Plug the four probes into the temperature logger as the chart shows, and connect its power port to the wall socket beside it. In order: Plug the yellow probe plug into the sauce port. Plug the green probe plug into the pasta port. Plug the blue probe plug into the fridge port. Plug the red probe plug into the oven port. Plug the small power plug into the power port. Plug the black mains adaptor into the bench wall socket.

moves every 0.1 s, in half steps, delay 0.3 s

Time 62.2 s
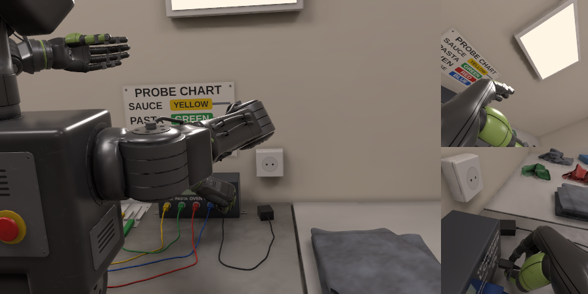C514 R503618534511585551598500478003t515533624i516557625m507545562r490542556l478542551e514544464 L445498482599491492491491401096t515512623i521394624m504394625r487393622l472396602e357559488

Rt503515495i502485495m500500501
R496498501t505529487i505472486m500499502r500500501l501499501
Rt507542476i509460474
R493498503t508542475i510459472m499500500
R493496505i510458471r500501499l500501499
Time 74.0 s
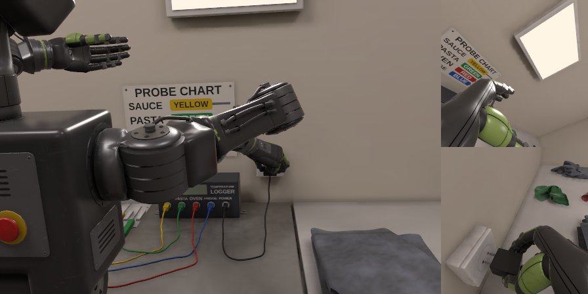C514 R539595549509580560599499485033t515522624i523571625m507571625r490543556l478542551e527534454 L445498482599491492491491401096t515512623i521394624m504394625r487393622l472396602e357559488

R500498512
R500496514
R500496516
R499498520
R497500522
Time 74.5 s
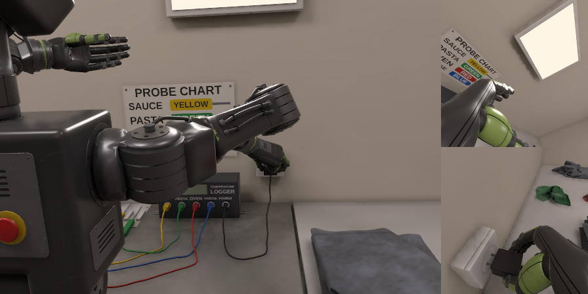C514 R539595551509580560599500485033t514522624i523570625m507571625r490543556l478542551e526535455 L445498482599491492491491401096t515512623i521394624m504394625r487393622l472396602e357559488

R495498521t509546479
R492500525t508546479
R489502529
R489502531
R489502531
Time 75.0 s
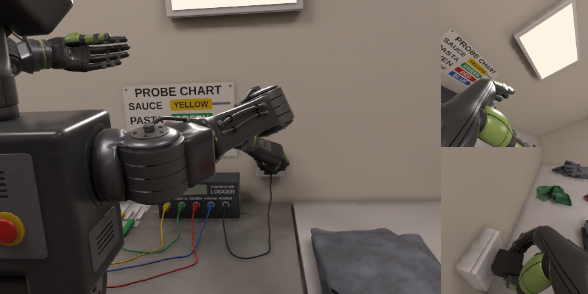C514 R540594553510580560599500484033t512523624i523570625m506571625r490543556l478542551e523536457 L445498481599491492491491401096t515512623i521394624m504394625r487393622l472396602e357559487

R487502530
hold
hold
R494504515
R497502506
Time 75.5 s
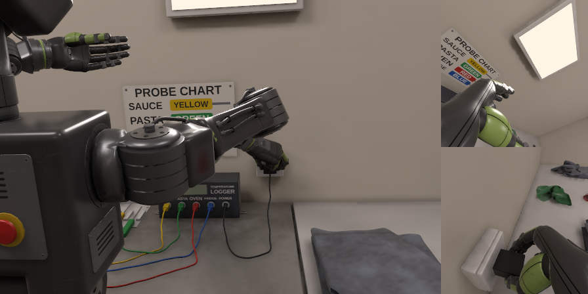C514 R539594555510580559599500483033t510523624i522571625m506571625r490543556l478542551e520537460 L445498481599491492491491401096t515512623i521394624m504394625r487393622l472396602e357559487

R498502498
R499500492
R497500493
hold
R497500495500498500500
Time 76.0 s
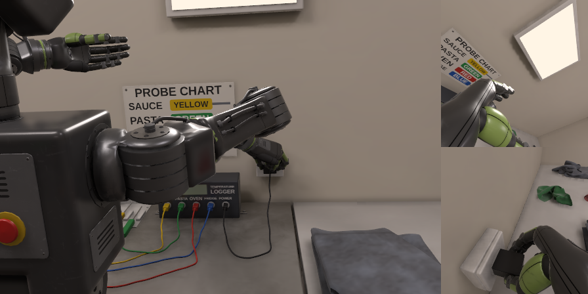C514 R539594555510580560599500484033t512523624i523571625m506571625r490543556l478542551e522536458 L445498482599491492491491401096t515512623i521394624m504394625r487393622l472396602e357559487

hold
Rt504536486i498481494m499482493
R496498497t501513497i499493498m499494498
Rt500499500i500501500m500501500
Rt500497500i500503500m500503500
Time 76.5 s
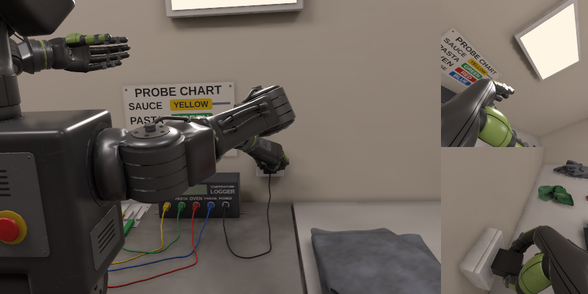C514 R539594554509579560599500486033t513523624i523571625m507571625r490543556l478542551e524536457 L445498483599491492491491401096t515512623i521394624m504394625r487393622l472396602e357559488

R495496493t500496500i500505500m500505500
R495482483t500484500i500516500m500517500r500498504l500500503
R494466471t501483500i500516500m499517500l500499503
R492458460t501489500i500510500m499509500r500498507l501498506e525468471
R492458450l500499503e527468468
R490456436r500500504e535470455
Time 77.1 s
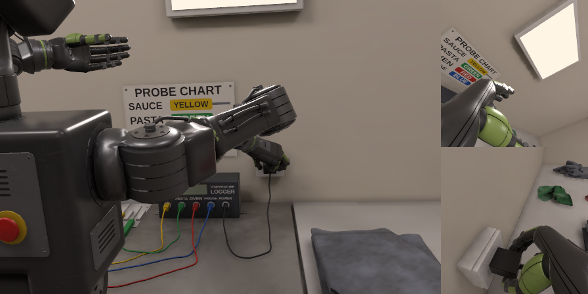C514 R539594553509580560599500486049t513515624i523579626m507579625r490542557l478542551e525535456 L445498482599491492491491401096t515512623i521394624m504394625r487393622l472396602e357559488

R489456425500500498500i500499500r500500502l500500502e539472447
R490462434r500500502
R492472450t501501500r500500502
R494484473l500500501
Rl500500501
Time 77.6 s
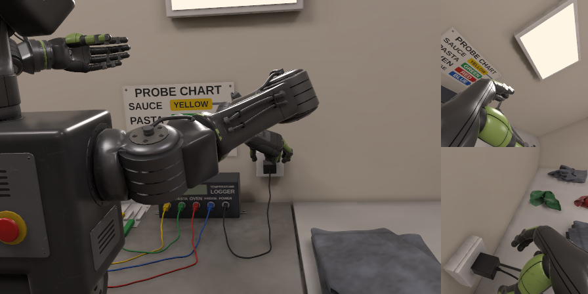C514 R537583538509579560599500485070t514504624i523589626m506589625r490541564l478540557e534526445 L445498482599491492491491401096t515512623i521394624m504394625r487393622l472396602e357559488

hold
hold
Rl501499501
hold
hold
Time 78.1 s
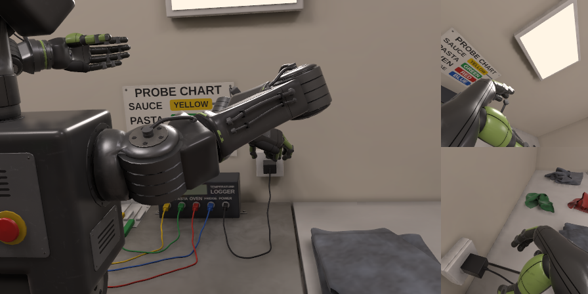C514 R536580532509579560599499485069t515505624i523588626m506589625r490541566l478540559e537525440 L445498482599491492491491401096t515512623i521394624m504394625r487393622l472396602e357559487

hold
hold
hold
hold
hold
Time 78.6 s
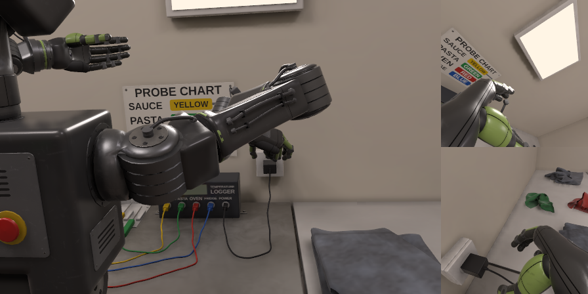C514 R536580532509579560599499485069t515505624i523588626m506589625r490541566l479539560e537525440 L445498482599491492491491401096t515512623i521394624m504394625r487393622l472396602e357559488

hold
hold
hold
hold
hold
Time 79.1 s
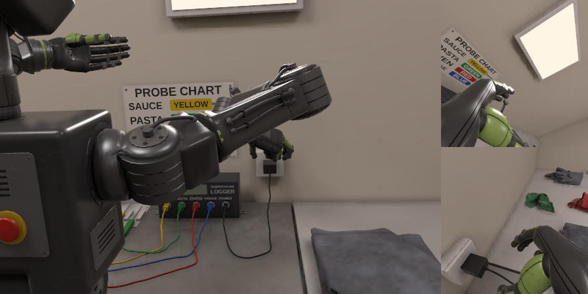C514 R536580532509579560599499485069t515505624i523588626m506589625r490541566l479539560e537525440 L445498482599491492491491401096t515512623i521394624m504394625r487393622l472396602e357559488

done
